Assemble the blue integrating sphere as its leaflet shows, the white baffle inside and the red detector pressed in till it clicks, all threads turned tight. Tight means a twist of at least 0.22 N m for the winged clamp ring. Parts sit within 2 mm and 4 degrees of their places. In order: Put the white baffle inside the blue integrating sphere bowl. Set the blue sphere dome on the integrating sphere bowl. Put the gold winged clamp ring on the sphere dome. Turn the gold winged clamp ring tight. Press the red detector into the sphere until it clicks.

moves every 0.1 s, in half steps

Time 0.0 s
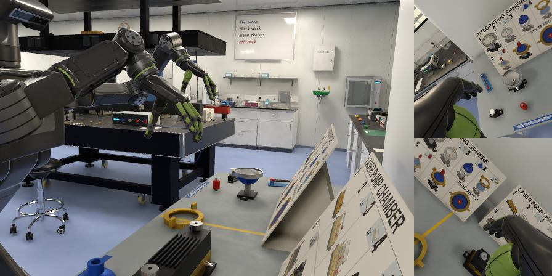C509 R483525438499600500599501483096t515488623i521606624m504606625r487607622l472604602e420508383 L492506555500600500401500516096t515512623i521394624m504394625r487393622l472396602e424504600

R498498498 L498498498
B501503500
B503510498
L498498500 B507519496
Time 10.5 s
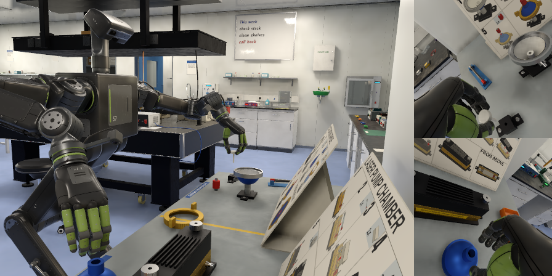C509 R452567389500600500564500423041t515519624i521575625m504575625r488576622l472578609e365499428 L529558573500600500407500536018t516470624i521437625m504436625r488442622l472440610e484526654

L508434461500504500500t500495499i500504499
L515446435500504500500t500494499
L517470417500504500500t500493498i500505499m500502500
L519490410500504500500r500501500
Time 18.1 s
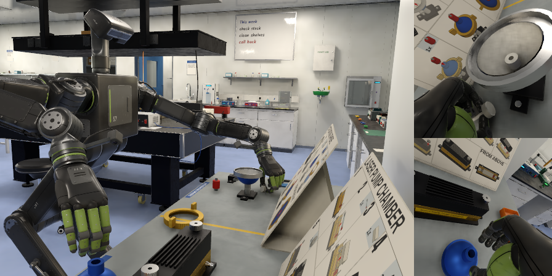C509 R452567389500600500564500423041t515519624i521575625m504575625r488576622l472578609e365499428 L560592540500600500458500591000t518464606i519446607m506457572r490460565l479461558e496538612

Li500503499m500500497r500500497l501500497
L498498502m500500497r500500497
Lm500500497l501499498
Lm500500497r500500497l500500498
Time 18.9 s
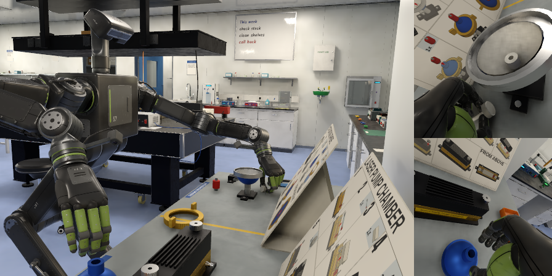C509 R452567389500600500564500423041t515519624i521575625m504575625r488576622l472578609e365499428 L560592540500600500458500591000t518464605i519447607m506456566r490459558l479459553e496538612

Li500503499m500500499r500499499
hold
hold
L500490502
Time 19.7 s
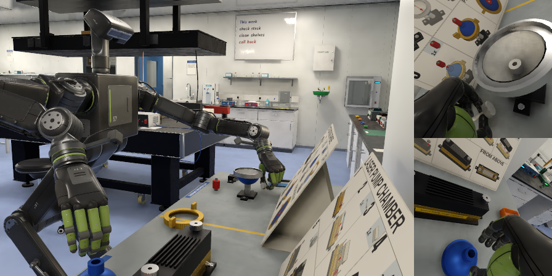C509 R452567389500600500564500423041t515519624i521575625m504575625r488576622l472578609e365499428 L560588540500600500458500591000t518464605i519447608m506456565r490459558l479459553e496537613

L498480502
L498480502
L498480502
hold
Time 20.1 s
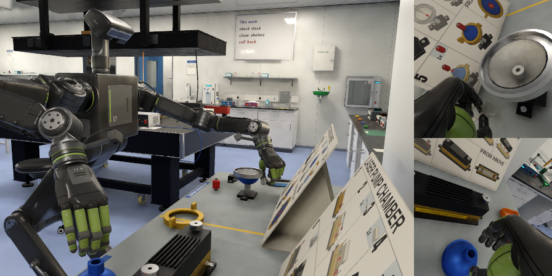C509 R452567389500600500564500423041t515519624i521575625m504575625r488576622l472578609e365499428 L559584540500600500458500591000t518464605i519447608m506456565r490459558l479459553e497536614

hold
hold
R503472524502498498500t500503500i500499500r500498500l500497500 L500476502
R510446545505494497500t500509499i500496500m500498500 L500452502
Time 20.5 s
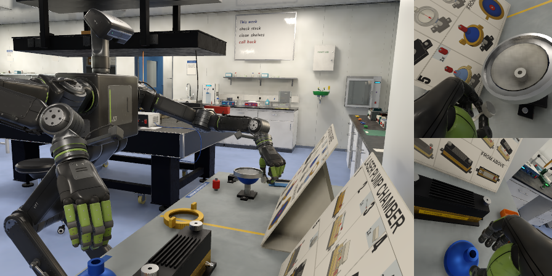C509 R453563392501600501564500423039t515520624i521574625m504575625r488574622l472576609e364498428 L560581540500600500458500591000t518464605i519447608m506456565r490459558l479459553e497535614

R517440562509490494500t500503500i500499500m500499500r500498500e489500504 L501434504e510466506
R527452570510488492500t500508499i500496500m500497500 L501428504
R536466574512486491500t500497501i500501500m500499500 L500422502498498502500
R541482577514484491500i500501500m500499500 L498424500495492505500
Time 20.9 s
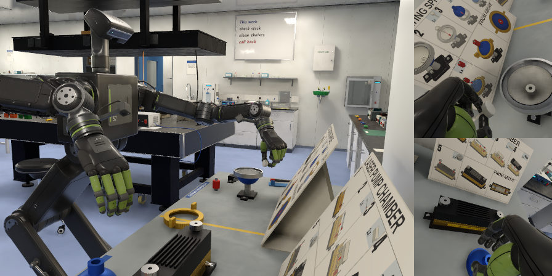C509 R460554407506599510571502430032t515525624i521572625m504573625r488573622l472575609e363499429 L560566540499600499457500590000t518464606i519447608m506456565r490459558l479459553e499528615

R545486576514484491500 L488434490490486508500
R547488578514484489500 L473446477486480509500
R545488578514486489500t500499500 L459468464486478511500
R544490579514486491500 L450486456486478511500
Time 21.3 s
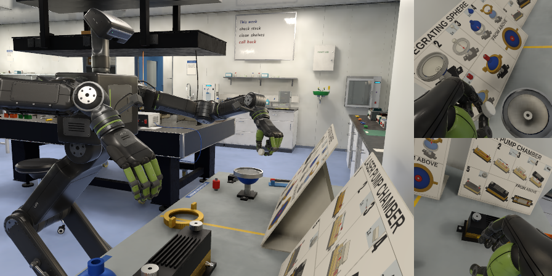C509 R471552424512597521579503439036t515522625i521573625m504573625r488573622l472575609e368501426 L553557533492599489444505582000t518464605i519447608m506456565r490459558l479459552e499526617

R545490576514484491500 L447496452486480511500
R547490578514484489500 L445500453485478514500e496516501
R545490576514486489500 L447500452485478514500e496514499
R545490576514486491500 L445498453484478512500
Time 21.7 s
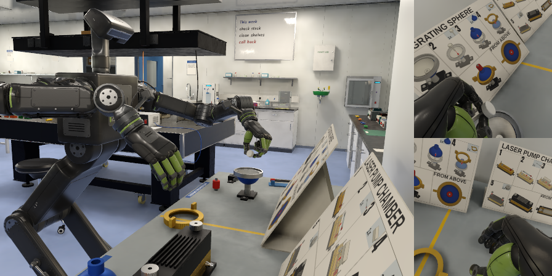C509 R482551440516593533586503448036t515521625i521573625m504573625r488573622l472575609e375506424 L542557522486596476431508571000t518464605i519447608m506456565r490459558l479459552e498529618

R546488578514484491500 L444498451484478512500
R546490578514484489500 L444500451484478512500
R545490576514486489500 L447500452486478511500
R546490578514486491500 L447498452486478511500
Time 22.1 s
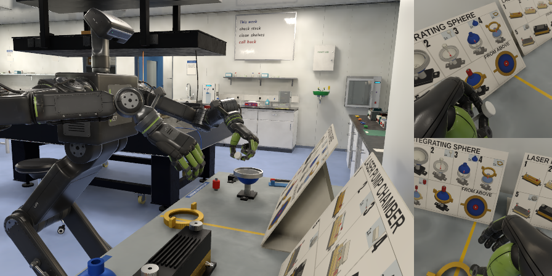C509 R492549457519588544591501459036t515521625i521573625m504573625r488573622l472575609e386511422 L530557510483591463419509558000t518464605i519447608m506456565r490459558l479459552e497534614

R547492578514486491500 L445498453485478514500
R547496576512486489500e558524502 L445500453484478512500
R543508575512486489500 L445506453486478511500
R536522574514486489500 L448516456484478512500
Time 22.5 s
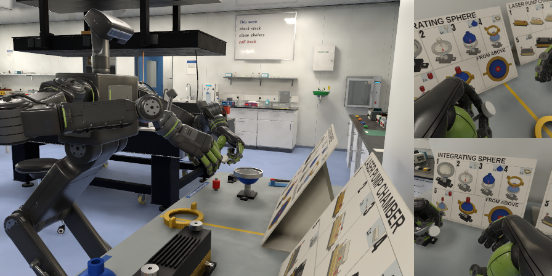C509 R503550473519581555595498469036t515521625i521573625m504573625r488573622l472575609e399517423 L518558499483585450410507543000t518464605i519447608m506456565r490459558l479459552e495541608

R529540567514486491500 L460536466484478512500
R520552557512488491500 L470556476486480511500e470550484
R514550544507492494500 L479560486486480511500t500497499i501504498r499499499e468548493
R507538531 L486556493488482509500
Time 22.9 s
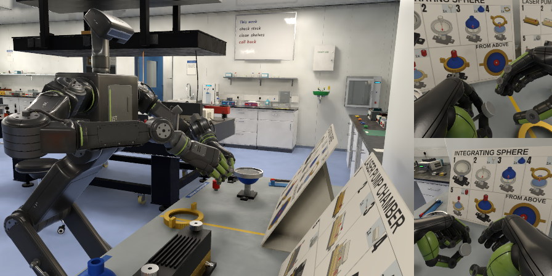C509 R507560485519576562597495477036t515521625i521573625m504573625r488573622l472575609e406524425 L512569494484578439404503528000t518464606i519447608m506456565r490458557l479459552e488552604

R502518518 L489546496489486506500
R499504506 L491536496493488506500
L495518497
L498506500498498500500
